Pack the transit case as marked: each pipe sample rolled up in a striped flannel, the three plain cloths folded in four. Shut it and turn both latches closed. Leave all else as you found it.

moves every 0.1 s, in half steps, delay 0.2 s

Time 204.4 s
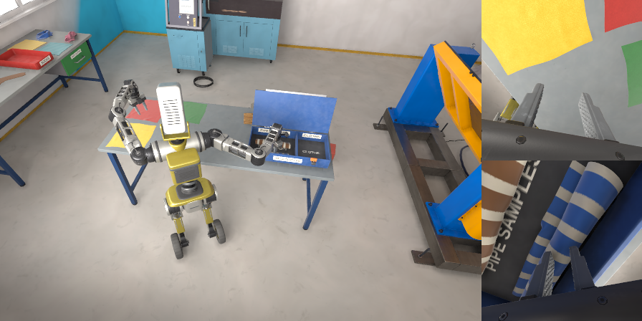C547 R563829581500600500555500417023e530775517 L331790638517598497568490573050e321743567

R502504513
R501504511
R501506511
R501506511
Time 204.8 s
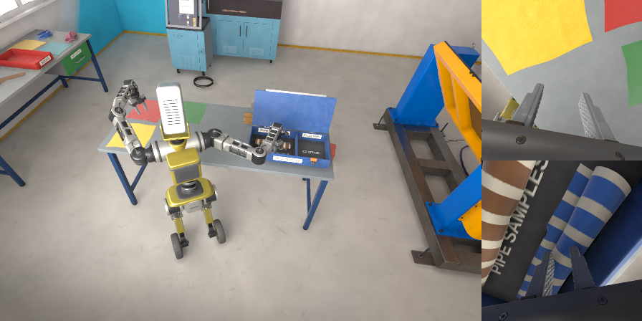C547 R564830583500600500555500417023e531776519 L331790638517598497568490573050e321743567

R502504513
R502504513
R501504511
R502504510
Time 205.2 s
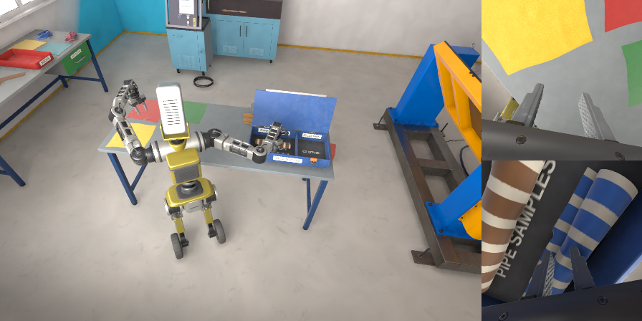C547 R564831586500600500555500417023e532775522 L330790638517598497568490573050e321743567

R502504510
R502504510
R501504511
R502504513
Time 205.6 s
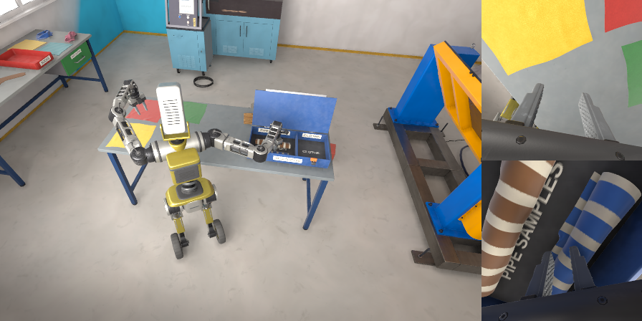C547 R565831589500600500555500417023e533775524 L330790638517598497568490573050e321743567

R502504510
R500502506
hold
hold
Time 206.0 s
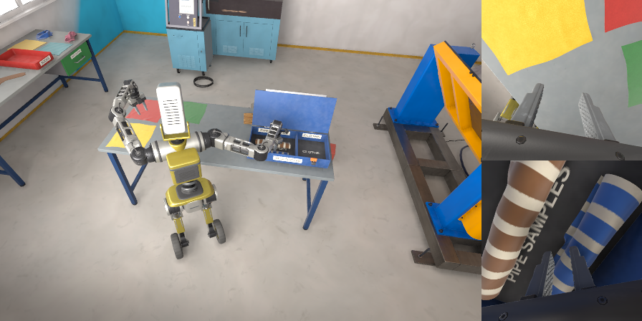C547 R565831591500600500555500417023e534775526 L330790638517598497568490573050e321743567

R500498500
hold
R501496498
R501492498
R500488500
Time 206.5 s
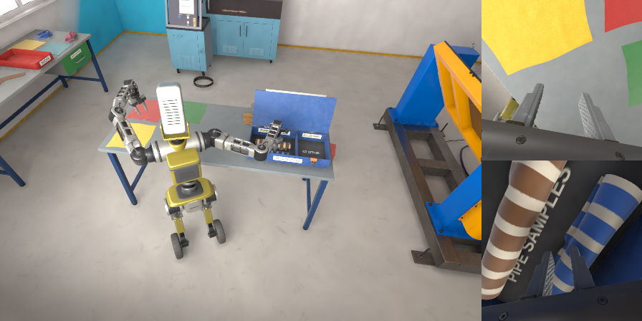C547 R565831591500600500555500417023e534775525 L331790638517598497568490573050e321743567

R499484502
R499476502
R500464500
R500448500
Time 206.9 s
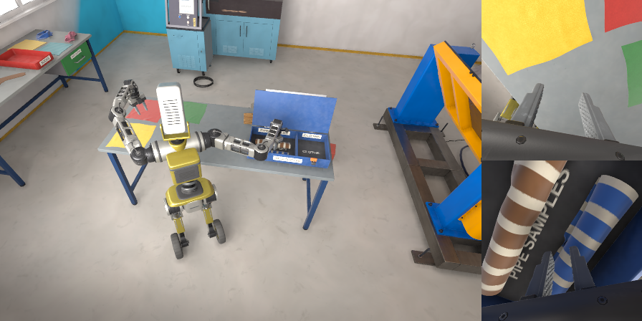C547 R565828591500600500555500417023e534774525 L331790638517598497568490573050e321743567

R500438500e500488503
R500438500
R500446500
R500470500
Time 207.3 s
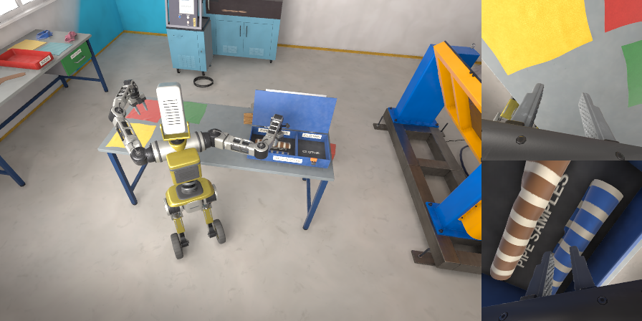C547 R565816591500600500555500417023e534770526 L330791638517598497568490573050e321743567

R500492500
hold
R500500500
R494500500500498500503
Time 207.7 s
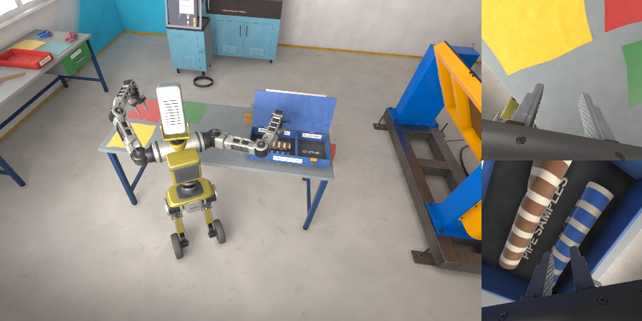C547 R565810591500600500555500417023e534769527 L331790638517598497568490573050e321743567

R464498512500494500500
R429498522500490500503
R414496527500488500500e500506497
R414496527500488500504e504508508
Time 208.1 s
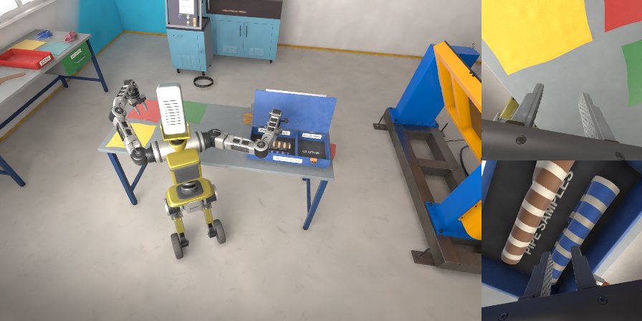C547 R557810593500600500559500419029e534768526 L331790638517598497568490573050e321743567

R415498530500488500500e504488511
R415500530500488503504e504474517
R413500531500488503500
R416500534500488500504
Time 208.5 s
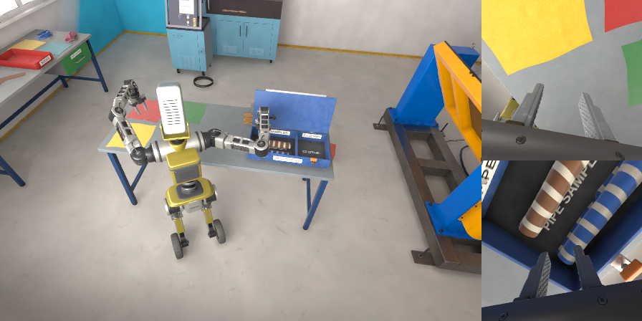C547 R538809599501600500566500425037e535766528 L331790638517598497568490573050e321743567

R418500535500488500500
R418500538502488501505
R420500542502488501500
R420500542503488500505e511508567
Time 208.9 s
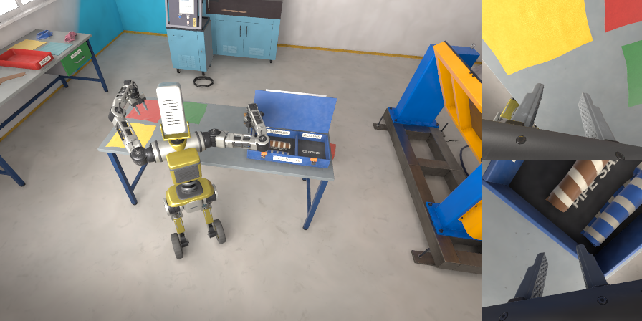C547 R519809607501600500573500431046e538765538 L331790638517598497568490573050e321743567

R420502542504488501500e506510573
R421504544504488501505e502508578
R421504544503488500500e497510587
R420504542504488498505
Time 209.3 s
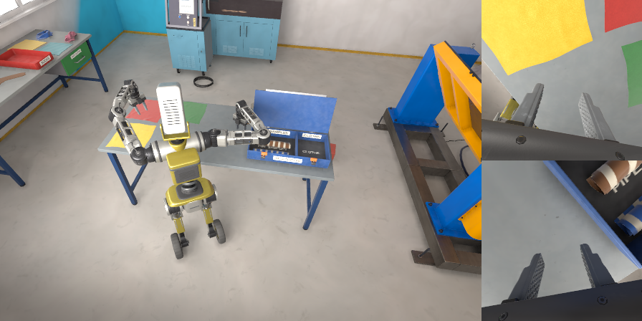C547 R501810617501600503579501438056e539766555 L331790638517598497568490573050e321743567

R420504542506488500500
R421504544504488501505
R421506544503490500500
R421506544504490498506
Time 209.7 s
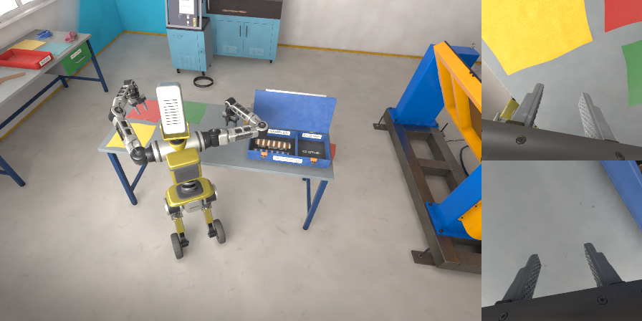C547 R484811626501600506584502446066e536769575 L331790638517598497568490573050e321743567

R421506541504488498500
R421506541506488500504
R421506544506488500500
R421506544504488498505
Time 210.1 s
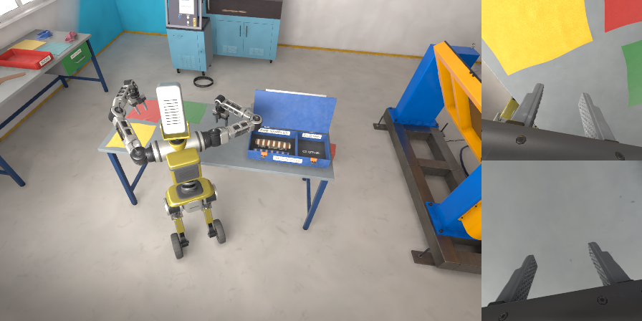C547 R466812636502600509588503453076e526773595 L331790638517598497568490573050e321743567

R421508544505490497500
R423510545507490498505
R423510545506488500500
R421510544506488500505
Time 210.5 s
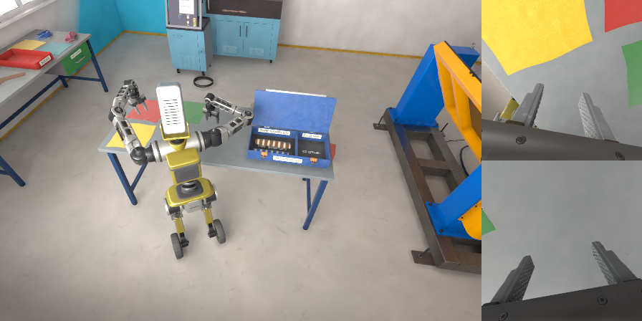C547 R449814646503599512592502461086e511776611 L331790638517598497568490573050e321743567

R420510545507490498500
R422510546507490498505
R423508545507488498500
R423510545505488497504
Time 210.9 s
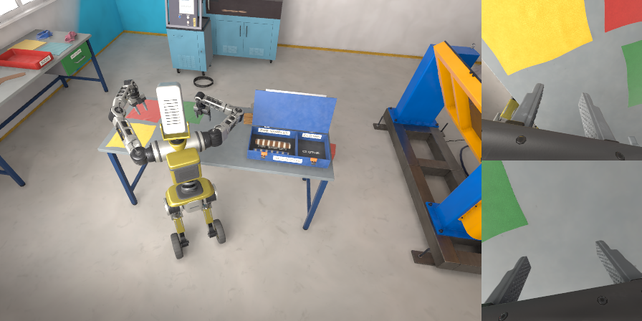C547 R431816656503599516595502469096e494778620 L331790638517598497568490573050e321743567

R424510546506490500500
R423508548506490500500
R426508550506490500500
R426508553506492500500
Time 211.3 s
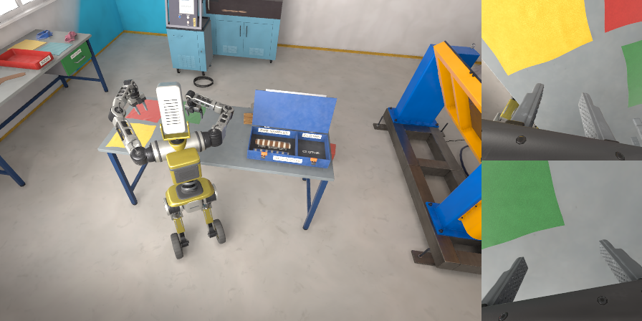C547 R414818666503598520597501477100e477778626 L331790638517598497568490573050e321743567

R429508556505494497500
R433506558507494498500
R437506556506492500500
R444506554506494500500
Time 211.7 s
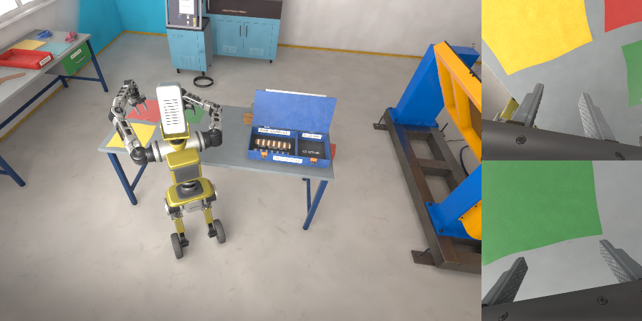C547 R398820677504597523598500482100e456776626 L330790638517598497568490573050e321743567

R459504539504496501500
R482502519503498500500
hold
hold
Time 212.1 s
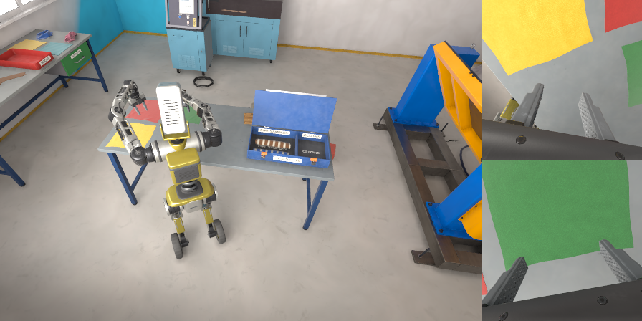C547 R389821685504597525599500485100e440774623 L330790638517598497568490573050e321743567

hold
R503516500
R504532498
R504538498
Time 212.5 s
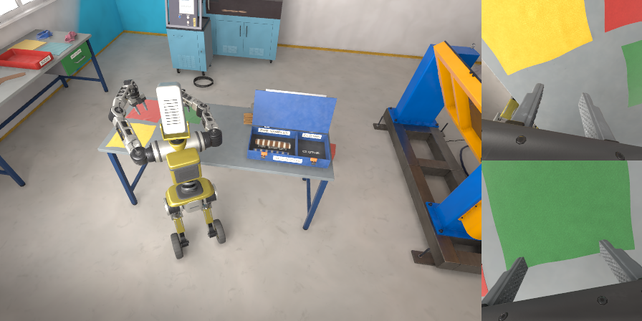C547 R389822685504597526599500485100e440774623 L331790638517598497568490573050e321743567

R503538497
R503538497
R501538498
R501536498
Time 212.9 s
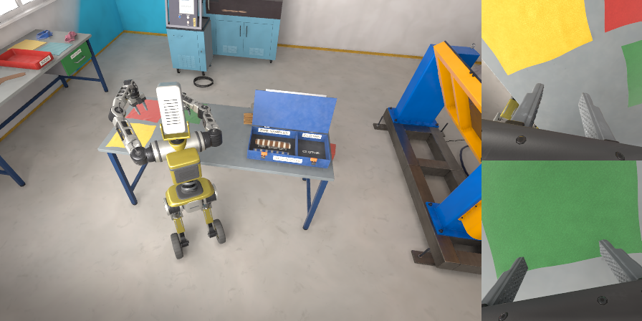C547 R390831685504597526599500485100e442779623 L331790638517598497568490573050e321743567

R501536498
R500536500500500503500
R500534500
R500522500500500500500
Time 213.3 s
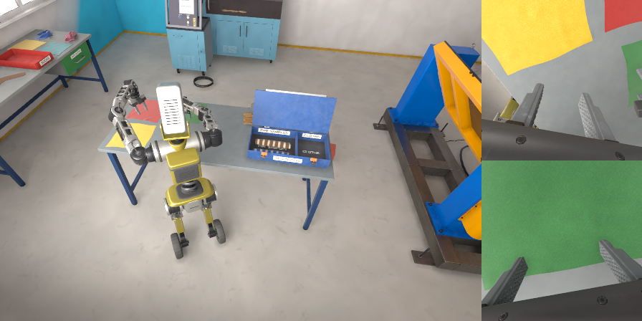C547 R390839685503597526599501485100e442783623 L331790638517598497568490573050e321743567

hold
hold
hold
hold
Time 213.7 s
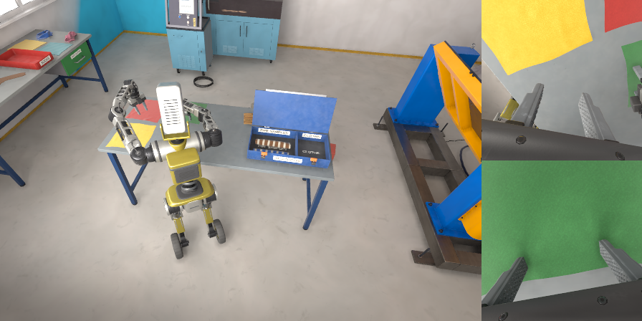C547 R390842685503597526599501485100e442784622 L331790638517598497568490573050e321743567

R500502500
hold
R502502501
R498504499
R498504493
R497504485
R497506479
R496508471
R495510462
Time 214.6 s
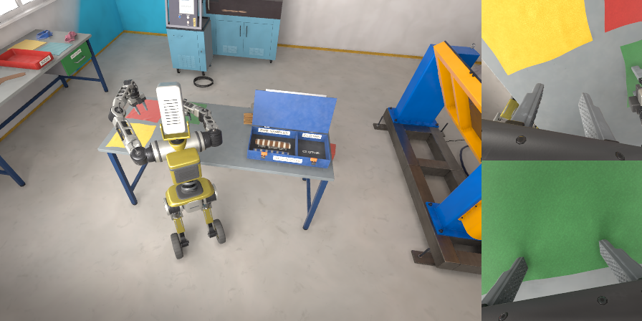C547 R390842683503596526599500486100e444785623 L331790638517598497568490573050e321743567

R495512456
R495514456
R495516456
R495516454
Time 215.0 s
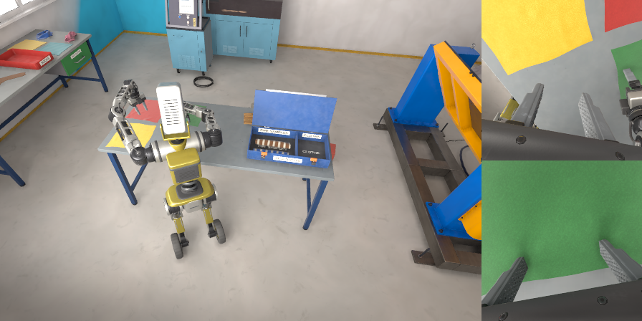C547 R388842675504596527599500486100e449786624 L331790638517598497568490573050e321743567

R496518452
R495518454
R495520454
R496520452
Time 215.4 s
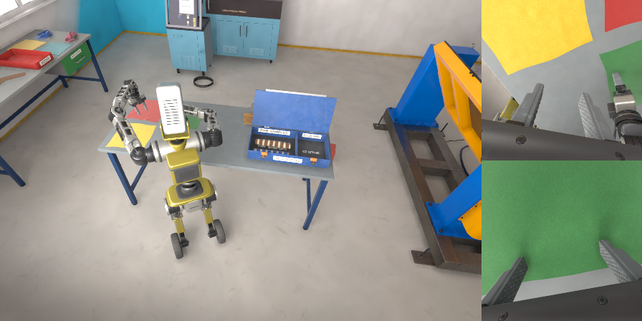C547 R387842665504596527599500486100e452788624 L331790638517598497568490573050e321743567

R494520451
R494520451
R494520451
R496520452
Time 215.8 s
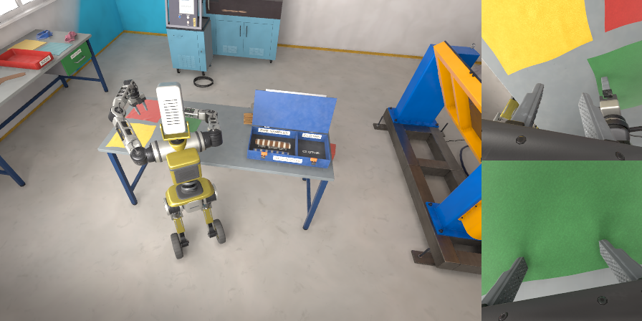C547 R386842656504596527599500486100e454789624 L331790638517598497568490573050e321743567

R496520452
R496520452
R493520452
R493520452
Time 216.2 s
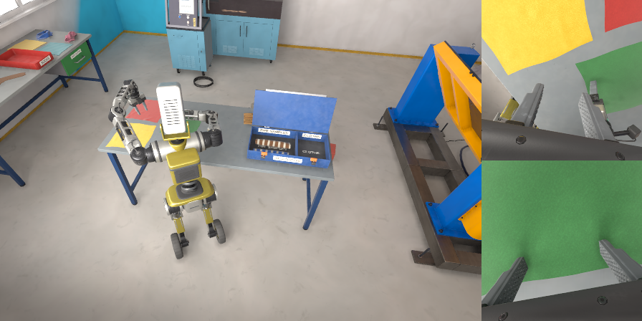C547 R384842646504596527599500486100e454790624 L331790638517598497568490573050e321743567

R494518451
R494518451
R494518451
R494520451
